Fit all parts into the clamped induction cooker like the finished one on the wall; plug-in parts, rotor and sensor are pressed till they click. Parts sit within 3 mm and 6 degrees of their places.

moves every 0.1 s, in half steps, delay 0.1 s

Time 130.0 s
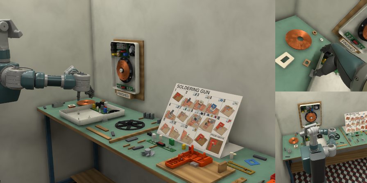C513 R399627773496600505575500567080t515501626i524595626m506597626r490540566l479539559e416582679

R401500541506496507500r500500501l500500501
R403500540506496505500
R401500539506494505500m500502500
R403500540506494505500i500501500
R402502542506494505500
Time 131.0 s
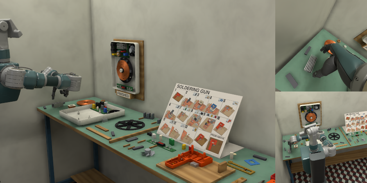C513 R353632793485598514568500573087t515496624i524598625m506598625r490540566l479539560e398589705

R500518500
hold
hold
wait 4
R499500497
hold
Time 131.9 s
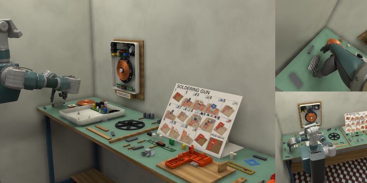C513 R353635793485598514568500573087t515496624i524598625m506598625r490540566l479539560e398591704

hold
hold
R491512505
R485526509
R485536509
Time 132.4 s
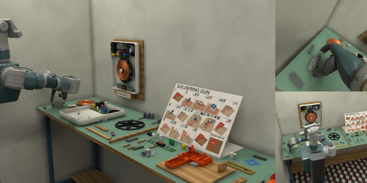C513 R352638794485598514568500573087t515496624i524598625m506598625r490540566l479539560e397592705

R491536505
R497530501
R498520499
hold
hold
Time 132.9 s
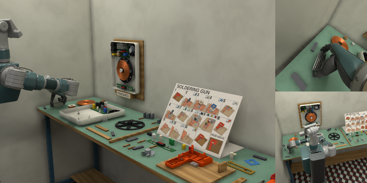C513 R351644794485598514568500573087t515496624i524598625m506598625r490540566l479539560e395595705

R498500499
hold
Rt500502500i500497500m500497500
Rt500504500i500494500m500495500
Rt500504500m500495500
Rt500504500i500495500m500495500
Rt500504500i500494500m500495500
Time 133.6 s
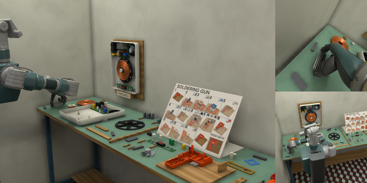C513 R351644794485598514568500573077t515500625i524592625m506593625r490540566l479539560e395595705

Rt500504500m500495500
Rt500499500i500499500m500495500
Rt500506500i500497500m500497500
Rt501521500i499490500m500492499r500500498l500501498
Rt502535497i499484500m500486498r500500497l501500497
Rt502537496i499482500m500484498l501500497
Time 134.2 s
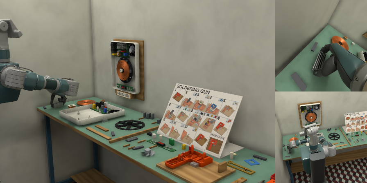C513 R350644794485598514568500573070t515503625i524589625m506589625r490540564l479539558e395595705

Rt502537495i499480499m500482497r500500497l501501497
Rr500500497l501501497
hold
Rr500500497l500500498
hold
R498498499r500501497l500500498
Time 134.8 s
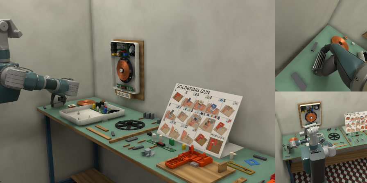C513 R351644794485598514568500573070t515504625i524588626m506589625r490540559l479540554e395595705

R498486499
R498466499
R501436498r500501499l500501499
R507414494500504500500
R528420486502516501500e521440496
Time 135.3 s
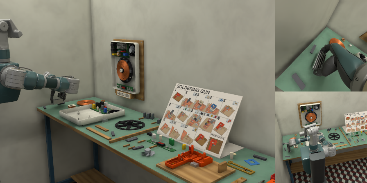C513 R351633794485598515569500572070t515504625i524588626m506589625r490541557l478541552e397589706

R552440477502528501500r499501499l500501499e525448487
R568466471502534501500
R570486470504536502500
R570498470504538502500
R569500469502538501500
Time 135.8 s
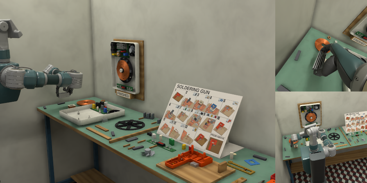C513 R368625788489597521587499549070t515504625i524588626m506589625r490542556l478542551e404582700

R569500469502538501500
R568500471502538501500e517494477
R570500472502538501500e520480476
R570498472503538499500e516484479
R570498472504538500500e518486475
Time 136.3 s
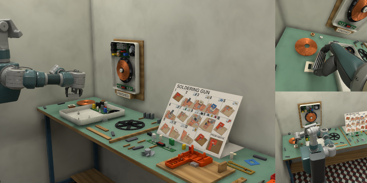C513 R387625780497597526599499516070t515504625i524588626m506589625r490542556l478542551e409580694

R568500471504538502500e517476477
R570500470502538501500e513482482
R568496471502536501500e510494483
R568500471502536501500e510494483
R568500471502538501500e510480483
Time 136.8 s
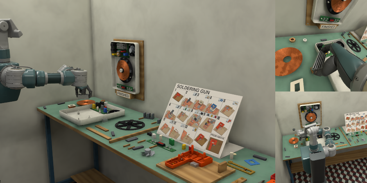C513 R406625773505596528598500483070t515504625i524588626m506589625r490542556l478542551e412576688

R570498472503538499500e509480484
R567496473503538499500
R567500473502538501500
R569496474504538502500
R568498471504536502500e504486495
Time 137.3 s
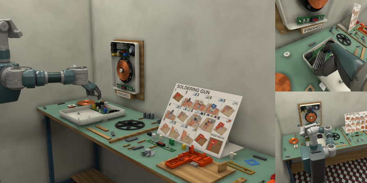C513 R426625766514595528587502450070t515504625i524588626m506589625r490542556l478542551e414574685

R568498471503536499500e502482496
R570498472503538499500e500492500
R566508475504536502500
R554530478502530501500
R540542483503522499500
